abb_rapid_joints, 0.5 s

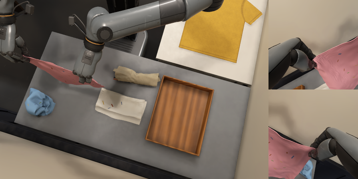R joints 142 68 -146 127 48 -29 113, 591 -118 465, 17 18 -97, 98 0 17, 0, tips 17 39 124, 24 52 125, 6 47 125, -13 47 121. L joints 84 76 -69 111 -114 59 -113, 586 106 459, 18 -17 -97, -98 -1 -18, 0, tips 13 -42 123, 24 -48 124, 6 -51 125, -13 -48 121. Torso joints 820. Base. Camera 721 349 1165, -19 -6 -98, -30 95 0
T_ROB_R: MoveAbsJ [142.0,68.3,-146.5,127.4,47.9,-28.8,112.8], vmax, fine, tool0;
T_ROB_R: g_MoveTo 0.0;
T_ROB_R: Set_thumb [16.8,39.5,124.2];
T_ROB_R: Set_index [23.9,51.7,125.3];
T_ROB_R: Set_middle [5.6,47.5,124.6];
T_ROB_R: Set_ring [-12.6,47.2,120.7];
T_ROB_L: MoveAbsJ [84.4,76.0,-69.2,111.4,-113.9,59.4,-112.6], vmax, fine, tool0;
T_ROB_L: g_MoveTo 0.0;
T_ROB_L: Set_thumb [13.5,-42.3,122.9];
T_ROB_L: Set_index [23.6,-48.4,124.3];
T_ROB_L: Set_middle [5.6,-50.8,125.2];
T_ROB_L: Set_ring [-12.6,-47.8,121.2];
Set_torso [819.6];
Set_base [0.0,0.0,0.0];

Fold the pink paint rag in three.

T_ROB_R: Set_thumb [20.7,68.2,111.5];
T_ROB_R: Set_index [21.9,33.6,117.2];
T_ROB_R: Set_middle [5.6,39.7,120.5];
T_ROB_R: Set_ring [-13.0,47.1,120.8];
T_ROB_L: MoveAbsJ [84.3,76.0,-69.2,111.4,-113.9,59.3,-112.6], vmax, fine, tool0;
T_ROB_L: Set_thumb [19.7,-66.3,111.9];
T_ROB_L: Set_index [22.8,-32.7,116.9];
T_ROB_L: Set_middle [5.6,-42.6,120.8];
T_ROB_L: Set_ring [-13.0,-47.7,121.3];
Set_base [0.2,0.0,0.0];
